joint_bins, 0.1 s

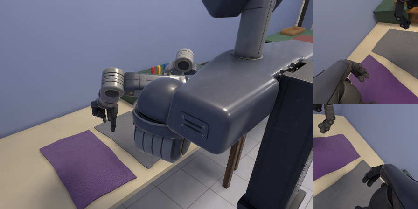R joints 26 41 -44 123 28 -112 23, 429 -112 1040, 0 0 -100, 96 29 0, 52, tips 15 13 125, 24 80 125, 6 80 125, -10 40 66, -21 39 60. L joints -73 89 85 123 -57 -81 -70, 429 107 1042, 0 0 -100, -95 32 0, 52, tips 15 -13 124, 24 -80 125, 6 -80 125, -10 -40 66, -21 -39 60. Torso joints 613. Base. Camera -196 531 1538, 60 -64 -49, -71 -70 4

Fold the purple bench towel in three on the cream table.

125 126 125 121 122 135 128 138 128 128 128 128 128 128 128 128 128 128 128 128 128 128 128 136 125 133 122 134 128 124 137 128 128 128 128 128 128 128 128 128 128 128 128 128 128 128 128 128 128 128
